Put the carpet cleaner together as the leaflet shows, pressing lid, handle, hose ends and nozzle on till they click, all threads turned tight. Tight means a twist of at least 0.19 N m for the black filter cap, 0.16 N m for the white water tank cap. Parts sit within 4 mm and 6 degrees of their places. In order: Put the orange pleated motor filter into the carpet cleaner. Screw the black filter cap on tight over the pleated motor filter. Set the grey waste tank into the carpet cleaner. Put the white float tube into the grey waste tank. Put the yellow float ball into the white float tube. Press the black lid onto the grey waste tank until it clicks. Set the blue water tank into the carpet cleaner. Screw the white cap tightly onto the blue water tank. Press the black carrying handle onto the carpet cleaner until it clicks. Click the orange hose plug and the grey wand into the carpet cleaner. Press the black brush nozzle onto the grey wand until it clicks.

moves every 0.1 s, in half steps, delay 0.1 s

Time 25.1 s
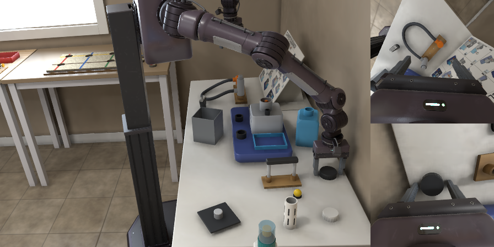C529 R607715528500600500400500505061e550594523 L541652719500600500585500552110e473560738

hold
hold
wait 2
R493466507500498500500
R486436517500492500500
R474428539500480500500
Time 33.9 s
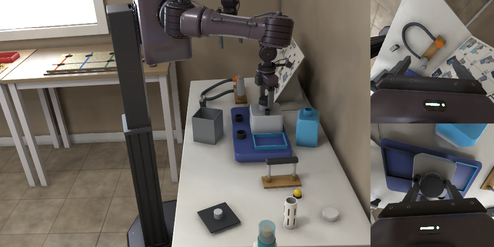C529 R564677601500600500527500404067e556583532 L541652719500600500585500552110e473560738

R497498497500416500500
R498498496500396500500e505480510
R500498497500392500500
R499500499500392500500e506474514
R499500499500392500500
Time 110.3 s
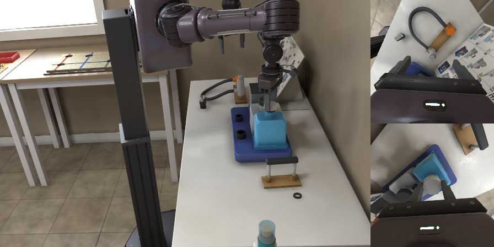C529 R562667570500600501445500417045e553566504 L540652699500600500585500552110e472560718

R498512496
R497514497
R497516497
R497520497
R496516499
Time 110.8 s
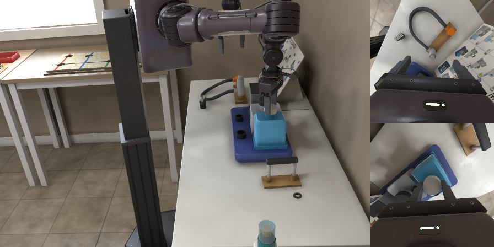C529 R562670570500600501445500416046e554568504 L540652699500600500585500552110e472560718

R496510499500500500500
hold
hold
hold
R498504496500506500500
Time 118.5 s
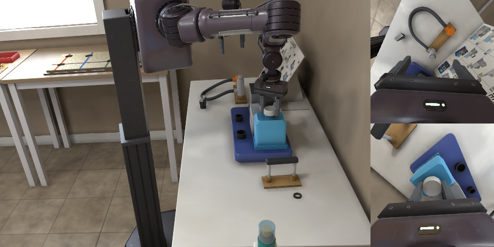C529 R562673570500600500429500570046e554569505 L540652699500600500585500552110e472561718

R497500497500602500500e500514500
R499500499500602500500
R499500499500602500500
R497500497500604500500
R497500497500604500500
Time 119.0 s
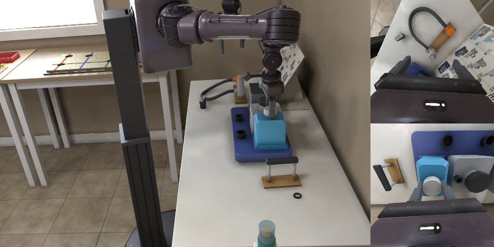C529 R562673570500600500518500598046e553574503 L540652699500600500585500552110e472561718

R498500496500602500500e500512500
R498500496500602500500
R497500497499602499500
R497500497499602499500
R499500499500602500500e503498506
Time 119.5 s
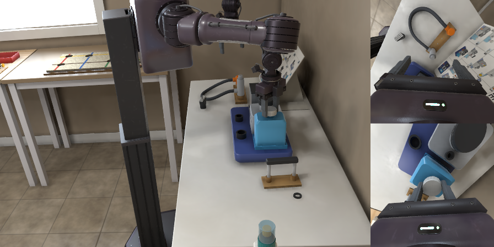C529 R562673570501600500591499541046e553578502 L540652699500600500585500552110e472561718

R500500497500604500500e504488507
R498500496500604500500
R497500497500602500500
R497500497500602500500e503496506
R498500496500602500500
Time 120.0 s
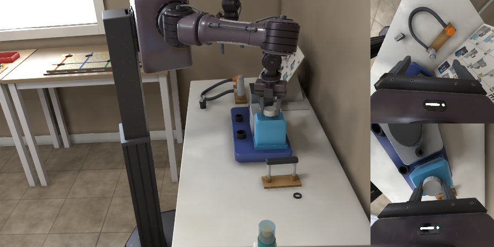C529 R562673570500600500585500447046e553578502 L540652699500600500585500552110e472561718

R497500497500596500500e502502504
R497498497500560500500
R497498497500520500500
hold
hold
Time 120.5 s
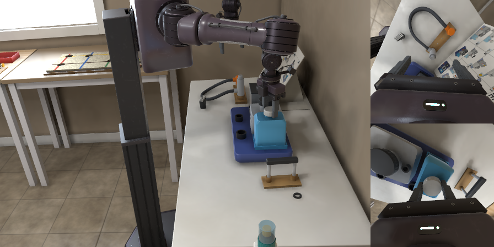C529 R562673570500600500544500410046e553578502 L540652699500600500585500552110e472560718

R499498499500500500510
hold
hold
hold
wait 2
R498500496500476500500
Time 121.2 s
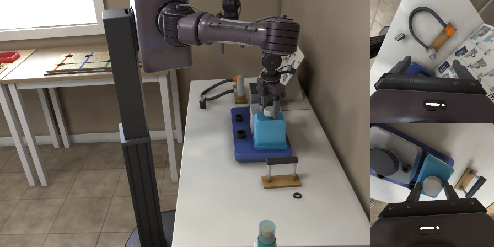C529 R562673570500600500544500410056e553578502 L540652699500600500585500552110e472560718

R498500496500434500500
R499500499500406500500
R499500499500396500500e505484510
R499498499500394500500
R497498497500394500500
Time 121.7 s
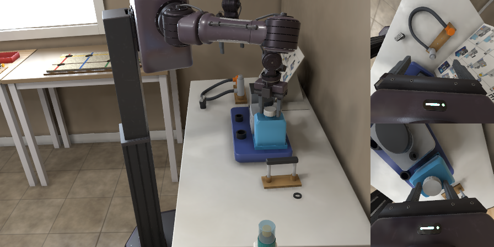C529 R562673570500600500593500462056e553575503 L540652699500600500585500552110e472560718

R497498497500418500500e503484506
R499498499500462500500
R499500499
hold
R498500496500500500486
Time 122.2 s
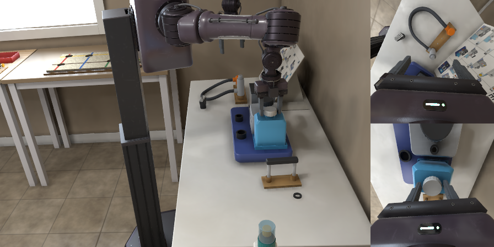C529 R562673570500600500600500509056e554573504 L540652699500600500585500552110e472560718

hold
R499498499
R499498499
hold
hold
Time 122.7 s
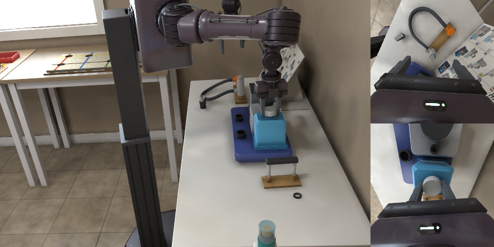C529 R562673570500600500600500509046e554573504 L540652699500600500585500552110e472560718

R499498499501522499500
R499498499501558499500
R499498499500582500500
R497498497500592500500e500512500
R497498497500572500500
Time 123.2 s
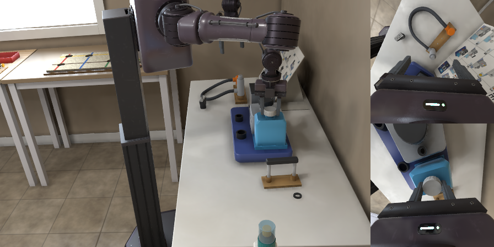C529 R562673570500600500590500455046e553576503 L540652699500600500585500552110e472560718

R497498497500534500500
hold
hold
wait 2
R499498499500540500500
R499498499500578500500
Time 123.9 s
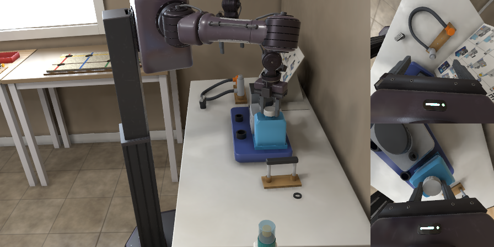C529 R562673570500600500580500440046e553577502 L540652699500600500585500552110e472561718

R500498497500590500500e499514499
R498498496500584500500
R498498496500554500500
R497500497499520499500
hold
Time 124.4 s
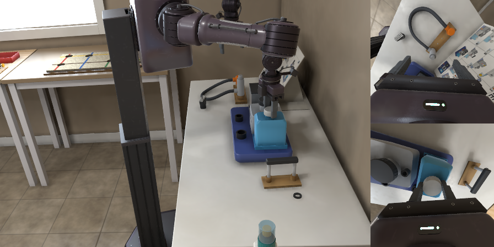C529 R562673570499600500526500403046e553580501 L540652699500600500585500552110e472560718

hold
R500498497500498500510
hold
hold
hold
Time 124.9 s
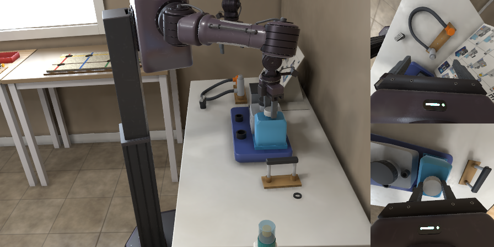C529 R562673570500600500526500403055e553580501 L540652699500600500585500552110e472560718

R496498499500494500500
R497498497500462500500e503492506
R497500497500428500500
R499500499500412500500e504486507
R499500499500408500500
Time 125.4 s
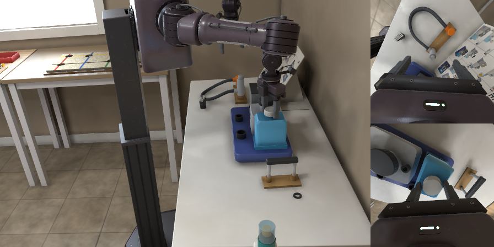C529 R562673570500600500559500419056e553577502 L540652699500600500585500552110e472560718

R499498499500408500500
R499498499500408500500e504482507
R499498499500408500500
R497498497500414500500
R497500497501446501500
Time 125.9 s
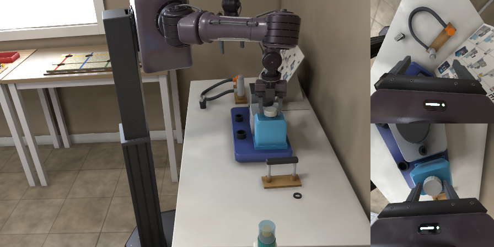C529 R562673570500600499600500493056e554574504 L540652699500600500585500552110e472561718

hold
R498500496500498500500
R500498497500500500486
R499498499
hold
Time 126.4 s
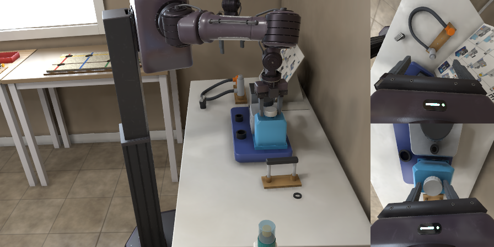C529 R562673570499600500600501509056e554573503 L540652699500600500585500552110e472561718

hold
hold
hold
R497500497501506499500
R497500497500540497500
R499500499500574500500e501508501
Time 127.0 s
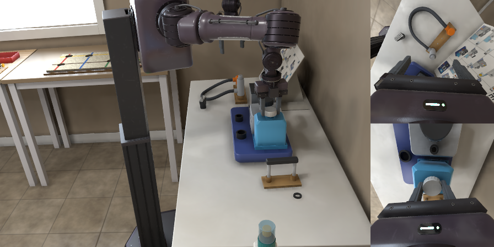C529 R562673570500600500600500503046e554574503 L540652699500600500585500552110e472561718

R500500497500588500500
R498500496500586500500
R498500496500554500500
hold
R497500497499502499500
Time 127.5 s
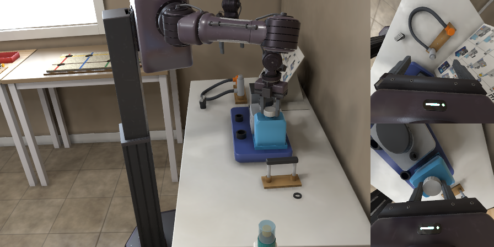C529 R562673570500600500582501443046e553577502 L540652699500600500585500552110e472560718

hold
hold
R498500496500540500500
R498500496500578500500e500510503
R498500496500590500500
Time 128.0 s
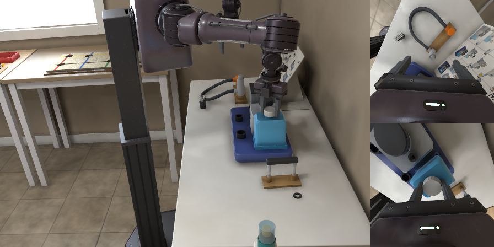C529 R562673570500600500568500427046e553578502 L540652699500600500585500552110e472560718

R497500497499584499500
R497500497499554499500
R498500496500520500500
hold
hold
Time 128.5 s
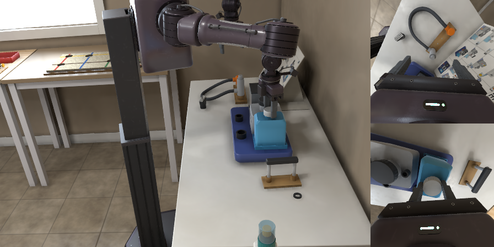C529 R562673570500600501526501404046e552580501 L540652699500600500585500552110e472560718

R497500497499502501510
hold
hold
hold
hold
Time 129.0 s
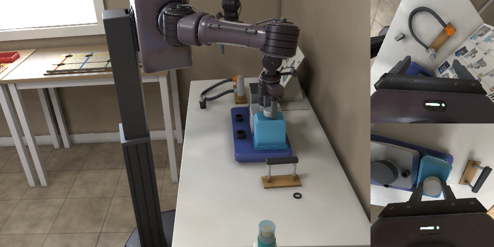C529 R562673570500600500526500403055e553580501 L540652699500600500585500552110e472560718

hold
R500498497500494500500
R499498499500460500500e504486507
R499498499501426499500
R499498499501412499500
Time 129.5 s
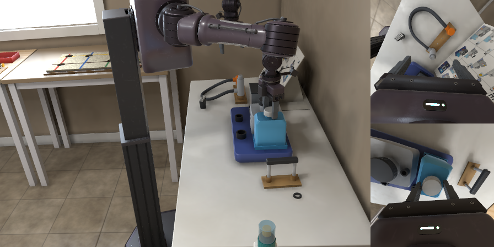C529 R562673570499600500545500411056e553578502 L540652699500600500585500552110e472560718

R500500497500408500500
R499500499500408500500
R499498499500408500500e506480511
R499498499500408500500
R499498499500414500500
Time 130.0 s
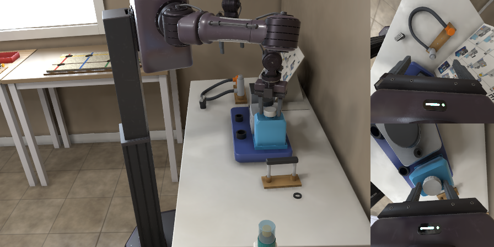C529 R562673570500600500597500477056e554574503 L540652699500600500585500552110e472560718

R497500497500448500500
R497500497500482500500
hold
R500498497501500499486
hold
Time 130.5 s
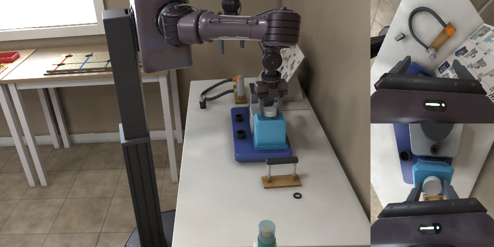C529 R562673570500600500600500509056e554573503 L540652699500600500585500552110e472560718

hold
R497500497
hold
hold
R497498497500506500500
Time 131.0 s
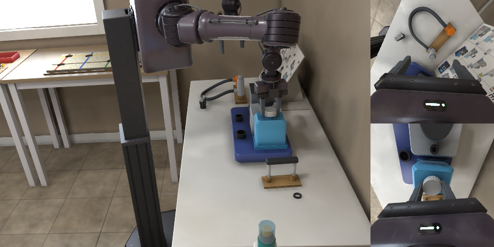C529 R562673570500600500600500509045e554573503 L540652699500600500585500552110e472560718

R497500497500540500500
R499500499500574500500
R499500499500590500500e501510501
R497500497500590500500
R497498497500558500500
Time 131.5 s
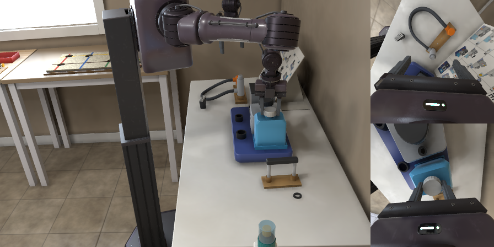C529 R562673570500600500590500457046e553576503 L540652699500600500585500552110e472561718

hold
hold
hold
R499500499500502500512
hold
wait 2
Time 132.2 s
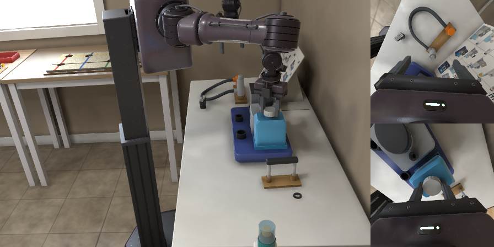C529 R562673570500600500583500444046e553576503 L540652699500600500585500552110e472561718

hold
hold
R498478496500502500500
R500442494e497460494
R498434473501514499500e485448475
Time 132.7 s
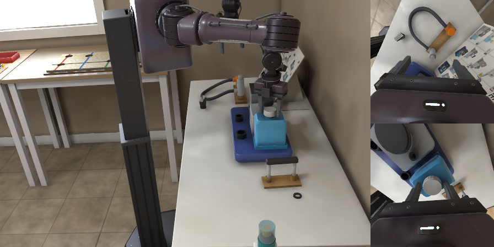C529 R562670570500600500582500442058e553573502 L540652699500600500585500552110e472560718

R499456436500536500500e469456449
R500492407500550500500e454480429
R502524398500554500500e449504428
R501546400500556500486
R502556404500554500500
